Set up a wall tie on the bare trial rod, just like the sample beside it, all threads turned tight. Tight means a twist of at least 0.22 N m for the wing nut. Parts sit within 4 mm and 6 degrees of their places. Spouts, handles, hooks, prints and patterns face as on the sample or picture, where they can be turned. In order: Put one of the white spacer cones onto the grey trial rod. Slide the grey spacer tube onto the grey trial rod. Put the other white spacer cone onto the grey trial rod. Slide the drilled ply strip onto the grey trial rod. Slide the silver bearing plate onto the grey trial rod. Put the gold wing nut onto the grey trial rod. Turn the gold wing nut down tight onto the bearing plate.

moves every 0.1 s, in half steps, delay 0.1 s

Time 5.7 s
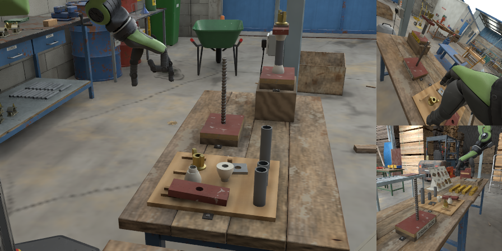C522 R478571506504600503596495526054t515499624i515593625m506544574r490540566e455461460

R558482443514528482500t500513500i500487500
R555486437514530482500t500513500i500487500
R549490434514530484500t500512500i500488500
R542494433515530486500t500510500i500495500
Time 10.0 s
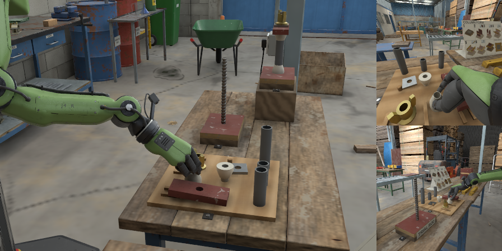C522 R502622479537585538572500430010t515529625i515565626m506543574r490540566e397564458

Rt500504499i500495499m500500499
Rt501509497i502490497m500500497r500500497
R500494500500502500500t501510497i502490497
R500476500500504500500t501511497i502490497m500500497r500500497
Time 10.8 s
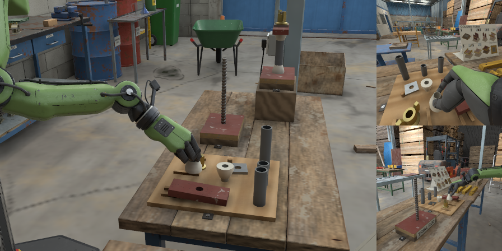C522 R503610482539585536568500427007t515531624i516562625m506544569r490540561e398562456

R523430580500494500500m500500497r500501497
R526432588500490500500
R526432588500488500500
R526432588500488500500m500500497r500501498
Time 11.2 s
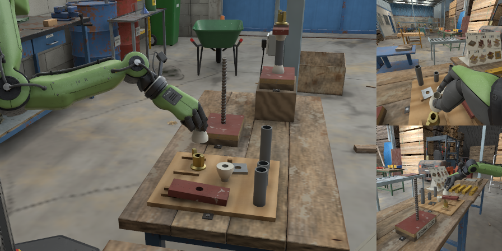C522 R507597496537585538571500430007t515531624i516562625m506544566r490541558e403566463

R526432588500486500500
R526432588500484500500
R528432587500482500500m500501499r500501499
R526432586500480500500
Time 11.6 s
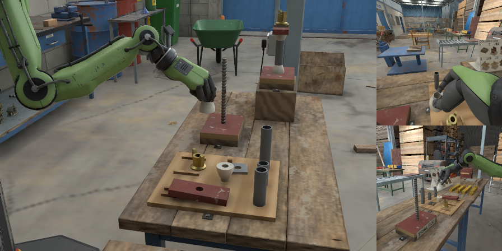C522 R513583514533585541578500438007t515531624i516562625m506544563r490542556e412569478

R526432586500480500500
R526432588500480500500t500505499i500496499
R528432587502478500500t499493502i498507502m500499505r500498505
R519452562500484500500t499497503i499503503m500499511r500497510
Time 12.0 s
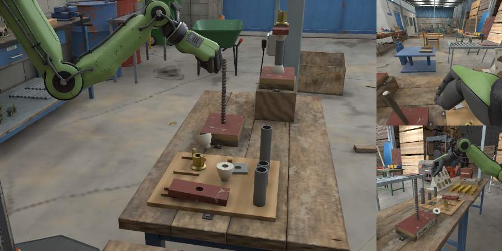C522 R518569531527585546586500450000t516541622i517554623m506545563r490543556e423568495

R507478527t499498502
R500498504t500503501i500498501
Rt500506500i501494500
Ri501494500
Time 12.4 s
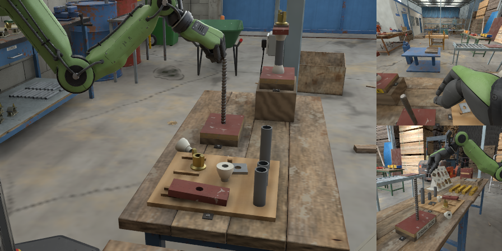C522 R520565537524585547589500454000t515538625i516557626m506544574r490540566e429566502

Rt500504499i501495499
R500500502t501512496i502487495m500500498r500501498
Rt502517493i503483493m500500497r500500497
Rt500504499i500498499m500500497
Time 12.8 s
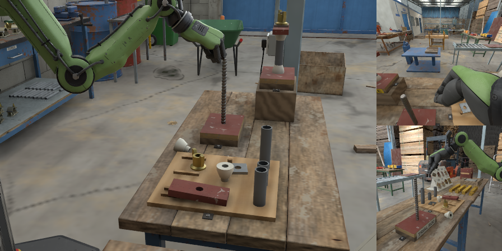C522 R520565537524585547589500454000t515540625i518549625m506544572r490540564e429566502

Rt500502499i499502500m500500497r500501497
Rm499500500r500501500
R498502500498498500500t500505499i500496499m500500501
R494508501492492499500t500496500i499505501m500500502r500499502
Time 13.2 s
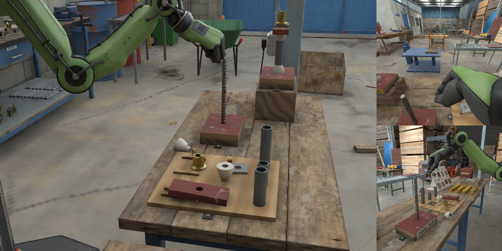C522 R520565537524585547589500454000t514541624i517553626m506544571r490541563e429566502

R488516501484484498500t500480501i498520501m500500503r500499503
R484522502478476499500t501471500i498526500m500500503
R480526502473474497500t501474499i499526498r500500502
R480528502473472497500t500485499i499515498
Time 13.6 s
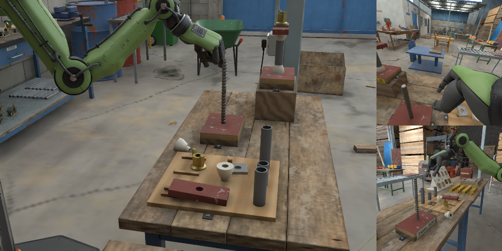C522 R517569537520590539594494466023t515521625i516572627m506544574r490540565e427567502

R478530503473472497500t500495499
R478528503473470497500
R478530503473470497500
R480528504475472497500
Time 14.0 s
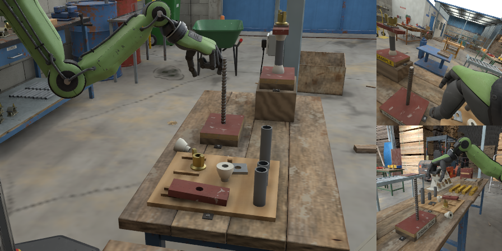C522 R513575537515596525598488488037t515512624i515582625m506544574r490540566e423569502

R478530505475472497500
R478530503475470497500
R476532503473470497500
R476532503475470497500
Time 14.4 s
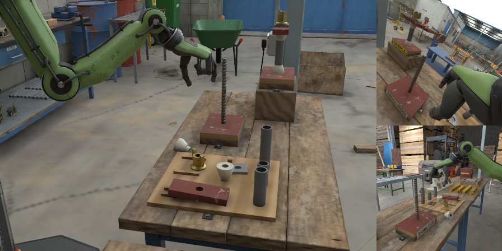C522 R508581537514598510598485511037t515512624i515582625m506544574r490540566e418571503

R476532503475470497500
R476532503475470495500
R476530503475470495500
R476532503475470495500
